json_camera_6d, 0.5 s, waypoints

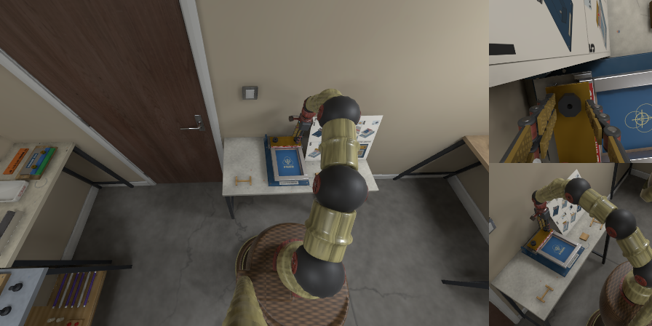R 340 -164 1139, -2 49 87, -6 87 -49, 47. Base. Camera 1895, 0 -48 -88
{"arm": {"position": [0.340, -0.164, 1.139], "rotation": [0.998, 0.064, -0.018, -0.065, 0.871, -0.487], "gripper": 0.047}, "base": [0.000, 0.000, 0.000]}

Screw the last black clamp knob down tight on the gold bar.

{"arm": {"position": [0.343, -0.174, 1.124], "rotation": [0.997, 0.075, -0.034, -0.082, 0.874, -0.480], "gripper": 0.049}, "base": [0.000, 0.000, 0.000]}
